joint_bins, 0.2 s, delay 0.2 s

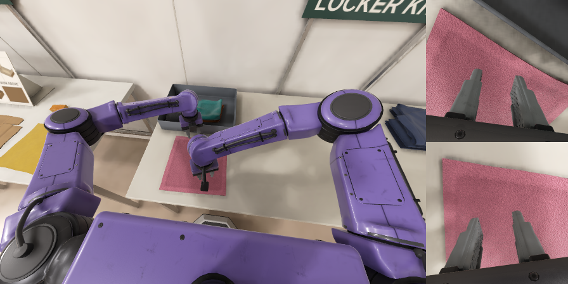R joints 105 3 65 109 -62 -75 100, 326 65 904, 0 0 -100, -37 93 0, 40. L joints 87 39 80 93 -65 -94 -76, 528 156 901, 0 0 -100, 37 -93 0, 39. Torso joints 782. Base. Head 7 57. Camera 119 9 1484, 54 6 -84, 12 -99 0

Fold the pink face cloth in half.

125 114 127 118 129 129 148 108 123 123 130 122 125 130 109 105 128 128 128 128 128 128
